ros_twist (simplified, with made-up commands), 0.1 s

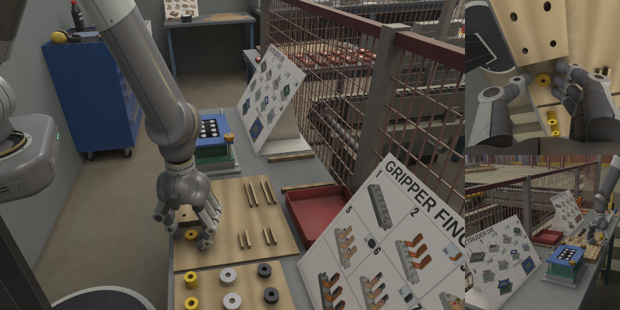R 421 -202 892, 0 -1 -100, 87 -49 0, 42, tips 0 -34 176, 30 31 178, 0 31 178, -30 31 178. Base. Camera 340 -745 1427, 29 80 -53, 93 -36 -4

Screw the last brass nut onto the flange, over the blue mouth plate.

twist: {linear: {x: 0.000, y: 0.000, z: 0.000}, angular: {x: 0.00, y: 0.00, z: 0.00}}
gripper: {position: 0.024}
thumb: {thumb_x: 0.000, thumb_y: 0.070, thumb_z: 0.000}
index: {index_x: 0.000, index_y: -0.080, index_z: 0.000}
middle: {middle_x: 0.000, middle_y: -0.070, middle_z: 0.000}
ring: {ring_x: 0.000, ring_y: -0.080, ring_z: 0.000}
cmd_vel: {linear: {x: 0.000, y: 0.000}, angular: {z: 0.00}}
